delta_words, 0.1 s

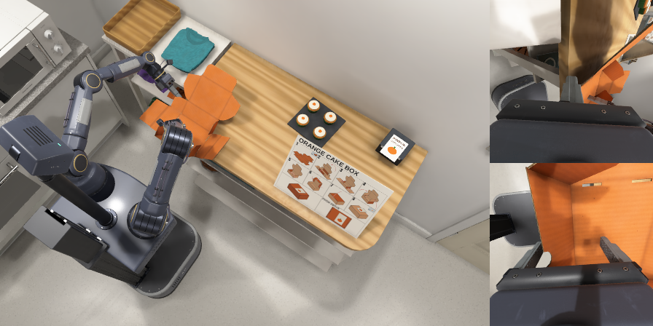R -318 1657 766, -10 99 9, 56 -2 83, 109. L -326 1645 1024, 61 62 -49, 49 -78 -38, 0. Base. Camera 1671, 0 93 38, 100 0 0

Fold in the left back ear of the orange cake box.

R down 4 near 1 tipnear 1 tipleft 1 open 1 L left 16 up 24 near 36 tipaway 2 ccw 5 tipleft 3 B500500500
